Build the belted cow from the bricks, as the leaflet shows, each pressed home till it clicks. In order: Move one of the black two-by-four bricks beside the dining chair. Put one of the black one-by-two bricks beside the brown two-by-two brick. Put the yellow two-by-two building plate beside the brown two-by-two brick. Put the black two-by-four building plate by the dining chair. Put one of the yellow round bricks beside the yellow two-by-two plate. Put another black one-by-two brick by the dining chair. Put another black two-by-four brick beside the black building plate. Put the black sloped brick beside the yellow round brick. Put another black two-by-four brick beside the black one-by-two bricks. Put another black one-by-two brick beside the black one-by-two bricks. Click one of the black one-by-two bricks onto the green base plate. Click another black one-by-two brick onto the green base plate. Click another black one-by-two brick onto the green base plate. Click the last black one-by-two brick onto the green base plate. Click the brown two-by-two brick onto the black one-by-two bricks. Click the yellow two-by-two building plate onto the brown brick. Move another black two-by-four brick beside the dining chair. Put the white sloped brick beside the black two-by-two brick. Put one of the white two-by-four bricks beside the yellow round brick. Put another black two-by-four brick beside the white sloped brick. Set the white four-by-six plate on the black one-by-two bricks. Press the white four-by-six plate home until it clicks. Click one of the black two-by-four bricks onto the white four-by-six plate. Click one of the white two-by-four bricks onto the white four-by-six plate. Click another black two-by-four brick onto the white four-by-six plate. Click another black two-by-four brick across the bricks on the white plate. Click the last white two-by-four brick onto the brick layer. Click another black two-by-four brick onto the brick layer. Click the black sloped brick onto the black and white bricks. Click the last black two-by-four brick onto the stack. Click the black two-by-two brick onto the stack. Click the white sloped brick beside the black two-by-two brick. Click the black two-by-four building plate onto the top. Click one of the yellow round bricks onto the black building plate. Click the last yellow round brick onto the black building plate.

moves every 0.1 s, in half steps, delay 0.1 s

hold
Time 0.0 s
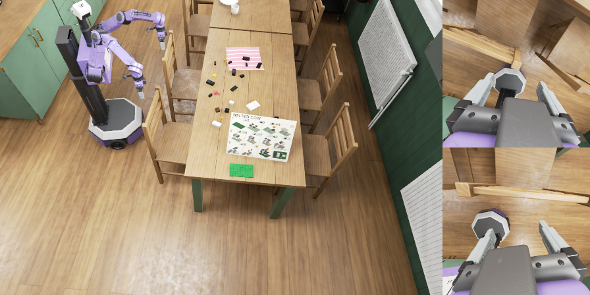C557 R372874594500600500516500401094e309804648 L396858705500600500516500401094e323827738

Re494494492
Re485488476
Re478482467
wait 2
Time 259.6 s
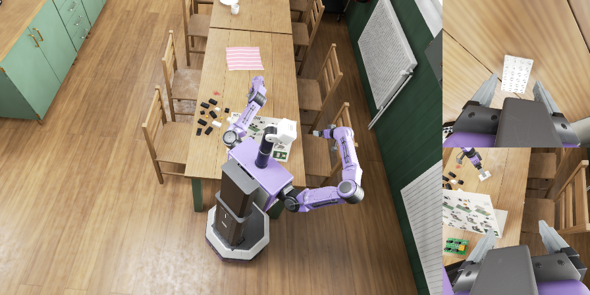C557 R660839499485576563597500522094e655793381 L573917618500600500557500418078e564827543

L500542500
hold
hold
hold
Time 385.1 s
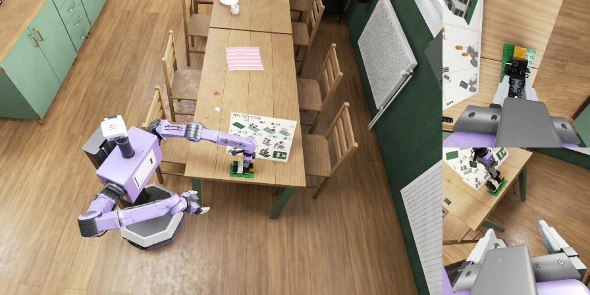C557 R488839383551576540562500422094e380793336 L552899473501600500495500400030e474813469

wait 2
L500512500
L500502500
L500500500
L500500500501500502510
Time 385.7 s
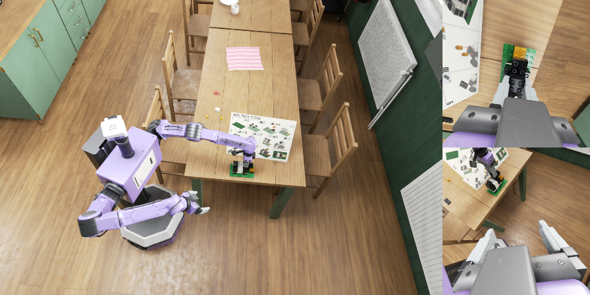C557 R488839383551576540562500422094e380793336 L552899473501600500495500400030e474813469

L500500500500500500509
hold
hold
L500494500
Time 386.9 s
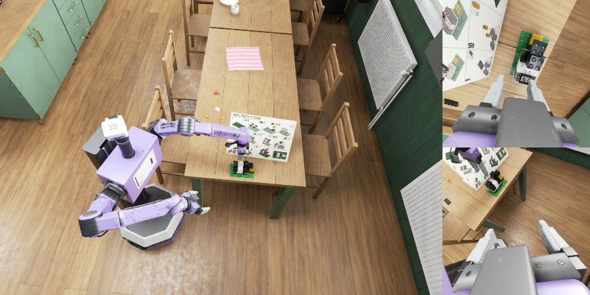C557 R488839383551576541562500422094e380793336 L540888484501600500507500400051e465801469

L384508599501470502500e448452507
L385508600501470502500e453458510
L389510602501470502500e460464517
L396512608501470502500e471470524
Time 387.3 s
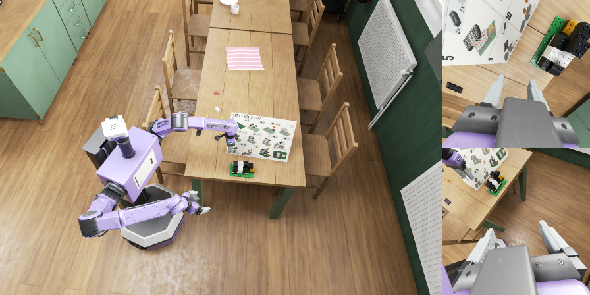C557 R488839383551576541562500422094e380793336 L520889502501600500524500403051e455791471

L404514616498470501500e485476534
L415516623500470500500e498482544
L428516631500470500500e513490555
L441518636501468502500
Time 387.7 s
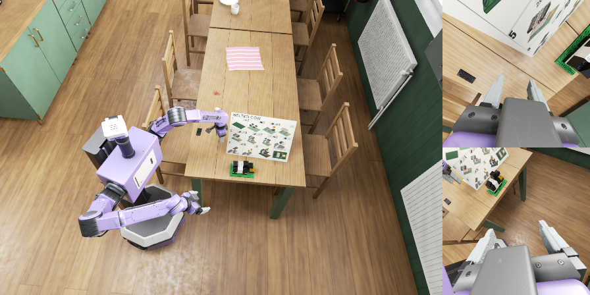C557 R488839383551576541562500422094e380793336 L508891517501600500538499407051e453788475

L455520641501468502500
L465522643501470502500
L475522648501470502500
L484522649503472500500
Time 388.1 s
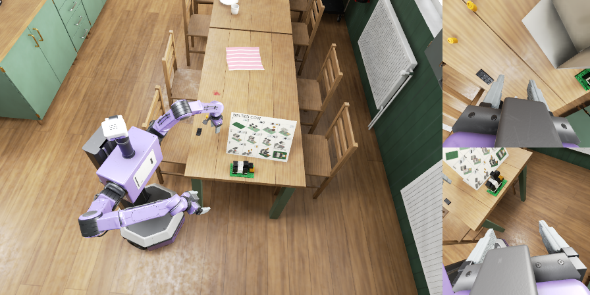C557 R488839383551576541562500422094e380793336 L501894541500600499554499416051e459788490

L489524650503470500500e547536597
L492526650503472500500e546544598
L498528651503470500500e544552602
L502530650503472500500e539560606
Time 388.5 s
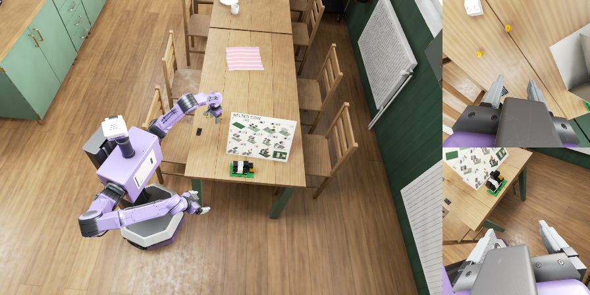C557 R488839383551576541562500422094e380793336 L499897561500600499565500424051e464792501

L507536650502472499500e533568608
L513540648502472499500
L520544644502472499500
L524546639503472500500
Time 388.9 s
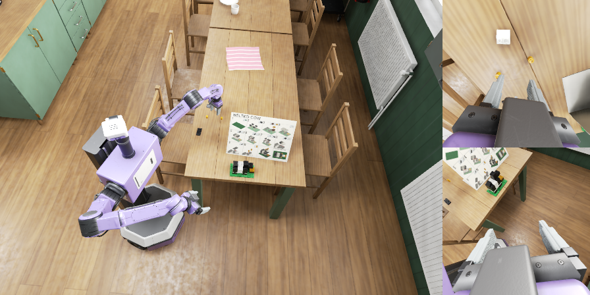C557 R488839383551576541562500422094e380793336 L501903584500600499576499434051e470802518

L523548618503476500500
L518546594502482499500
L513534560502488499500
hold
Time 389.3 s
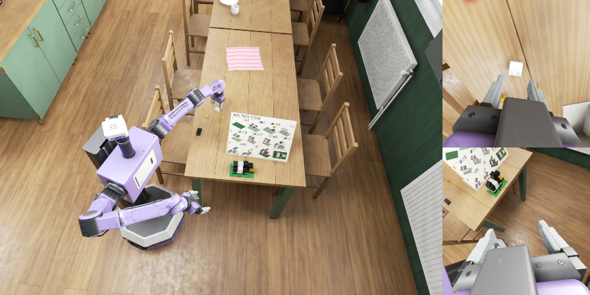C557 R488839383551576540562500422094e380793336 L504910601499600499583500444051e471816533

hold
hold
hold
hold
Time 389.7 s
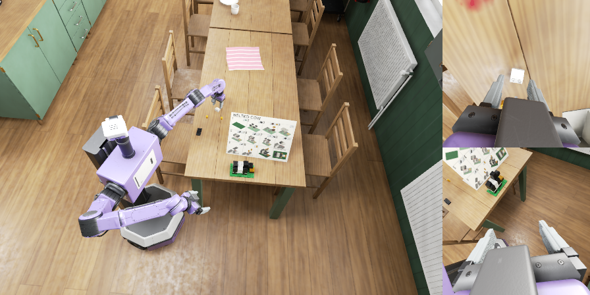C557 R488839383551576540562500422094e380793336 L504912604500600500584500446051e471820537

L502514499
L503526498502500499495
L503536498
L502538499
L502538499
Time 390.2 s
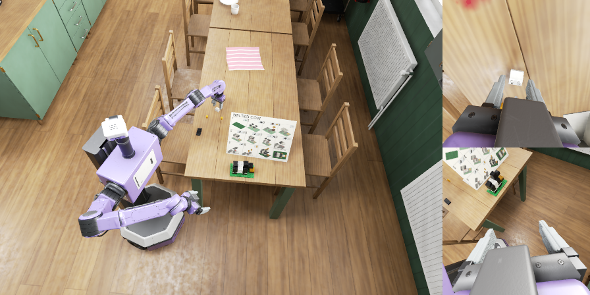C557 R488839383551576540562500422094e380793336 L505915604500600500584500446046e471821537

L500534500
L500524500
L500514500
hold
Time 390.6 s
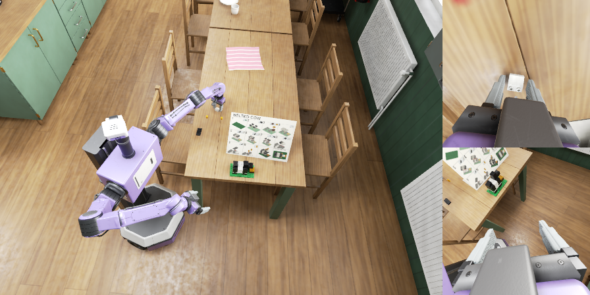C557 R488839383551576540562500422094e380793336 L505921604500600500584500446046e472824538

hold
hold
L500500500500500500460
L500500500500500500460
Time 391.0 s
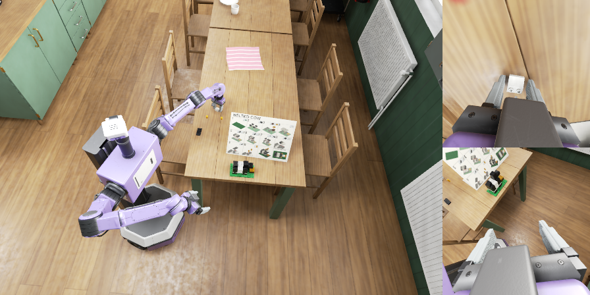C557 R488839383551576540562500422094e380793336 L505921604500600500584500446044e472825538

L500500500500500500460
L500500500500500500490
L499484498500500500490
L499458496500502500490
L497434472500506500500
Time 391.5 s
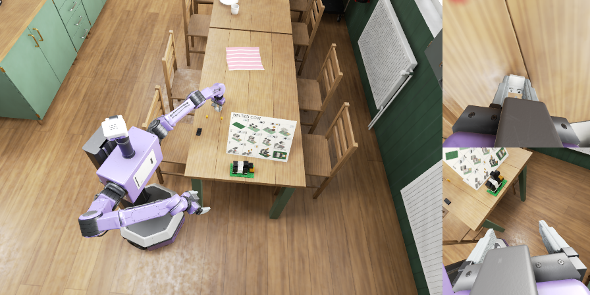C557 R488839383551576540562500422094e380793336 L505920604500600500584500446030e472823538

L492426436500512500500e502422436
L488430400500518500500e503408410
L485444372498522501500
L482454359498524501500
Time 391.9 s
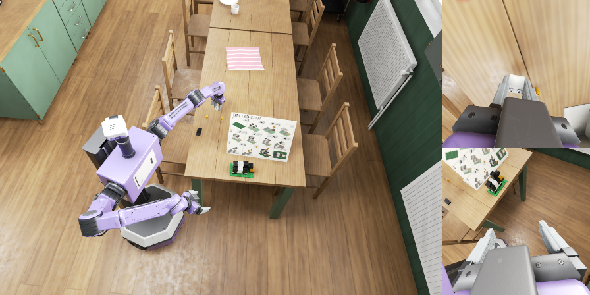C557 R488839383551576540562500422094e380793336 L504911597501600501581500442030e472814531

L479462354498526501500
L477464352498528501500
L479466351498528501500e469432388
L481466350498528501500
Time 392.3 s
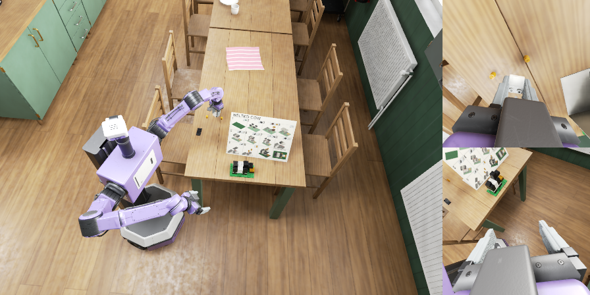C557 R488839383550576540562500422094e380793336 L502904575501600501573500432030e469800514

L481466350500528503500
L483466350498528501500
L485466352498528501500
L497468352498528501500
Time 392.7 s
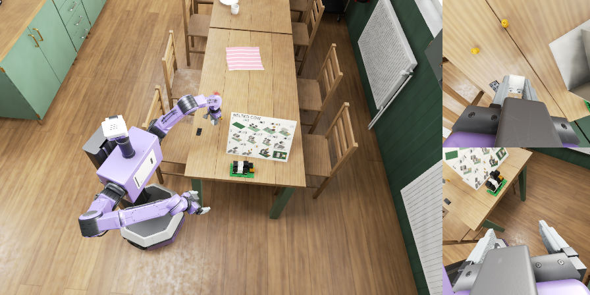C557 R488839383550576540562500422094e380793336 L499899552501600501562500422030e463791497

L513468353498530501500e446480401
L533472356500530503500
L555474362498532501500
L572478369498532501500
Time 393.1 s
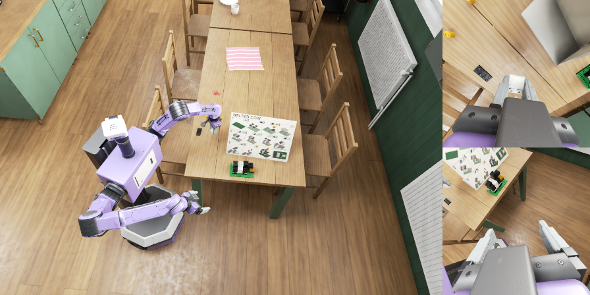C557 R488839383551576540562500422094e380793336 L500894530501600501550500413030e454787481

L588478377498532501500
L600482386498530501500e514524465
L610484393498530501500e528530474
L616486399499530498500e540536483
